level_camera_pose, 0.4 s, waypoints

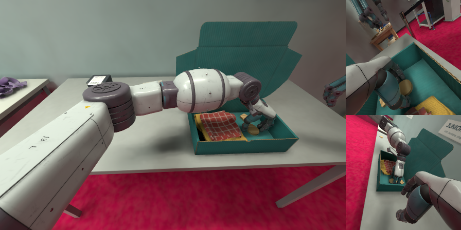R 598 284 372, 0 100 0, -86 0 51, 50, tips 21 23 153, 30 93 155, 6 93 154. L 376 466 426, 3 100 5, -100 3 -8, 56, tips 20 -20 153, 30 -97 155, 6 -96 155. Base. Head -5 42. Camera 490, 0 67 74, 100 0 0
R649571343500600500414500551050t500500500i500500500m500500500 L594617356503600505400503492056t500500500i500500500m500500500 B500500500 E500500

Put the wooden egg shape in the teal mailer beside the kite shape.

L594611356503600505400503492057t501501500 E499499
